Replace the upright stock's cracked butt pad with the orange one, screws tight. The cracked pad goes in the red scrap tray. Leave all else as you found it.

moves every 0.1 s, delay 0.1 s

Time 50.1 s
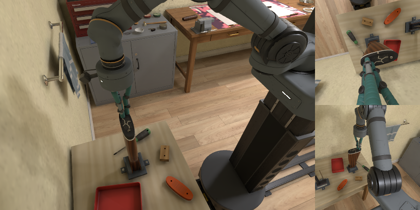C546 R469626361500600500588500453008e521525365

R500501500500442500500
R500501500500442500500
R500500500499443500500
R500500500499443499500
R500500500500442500500
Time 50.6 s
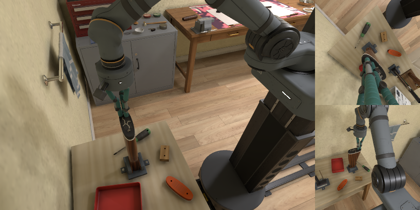C546 R469626361500600500583500556008e520524367

R501500500500442500500
R500500500499442500500
R500500500499442499500
R500500500499442500500
R501500500500442500500
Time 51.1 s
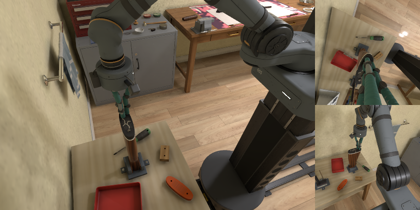C546 R469626361500600500488500599008e519524370

R500500500500442500500
R500500500500443500500
R500500500499443500500
R500500500499442500500
R500500500500442500500
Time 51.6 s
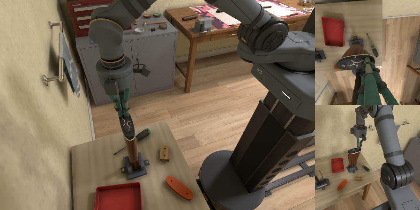C546 R469626361500600500407500536008e519524372

R501500500500442500500
R501500500500442500500
R501500500500442500500
R501501500500442500500
R501500500499442500500
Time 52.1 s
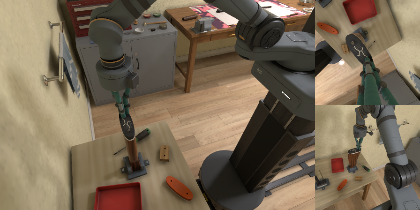C546 R469626361500600500425500434008e519524374

R501500500499446500500
R501501500500467500500
R501501500500488500500
hold
hold
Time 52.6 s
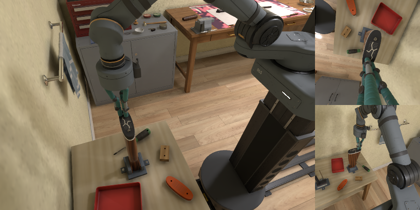C546 R469626361499600500478499402008e519525375

R501500500500525499510
R501500500501549499506
R500500500501558500500
R499500500501558500500
R500500500500558500500
